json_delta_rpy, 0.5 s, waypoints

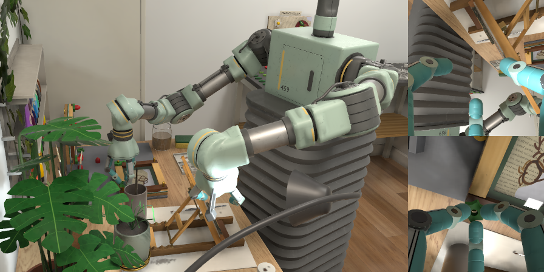R 564 -243 72, -1 0 -100, -87 50 1, 14, tips 0 -16 145, 13 7 145, -12 7 145. L 506 156 235, -49 -45 -75, 87 -35 -36, 61, tips 0 39 147, 33 -19 146, -33 -19 146. Base. Camera 1058 807 763, -55 -72 -42, -81 58 6

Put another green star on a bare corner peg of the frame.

{"right": {"position": {"x": 0.0, "y": 0.0, "z": -16.0}, "rotation": {"roll": 0.2, "pitch": 0.4, "yaw": -0.1}, "grip": 0.00, "thumb": {"thumb_x": 0.0, "thumb_y": 6.0, "thumb_z": -3.2}, "index": {"index_x": -9.5, "index_y": -5.2, "index_z": -5.4}, "middle": {"middle_x": 9.2, "middle_y": -5.0, "middle_z": -4.7}}, "left": {"position": {"x": 0.0, "y": -0.8, "z": 0.2}, "rotation": {"roll": -0.4, "pitch": -0.2, "yaw": 0.3}, "thumb": {"thumb_x": 0.0, "thumb_y": 0.1, "thumb_z": -0.1}, "index": {"index_x": -0.1, "index_y": -0.1, "index_z": -0.1}, "middle": {"middle_x": -0.3, "middle_y": -0.6, "middle_z": -0.3}}, "base": {"forward": 0.0, "left": -0.1, "turn_left": 0.0}}
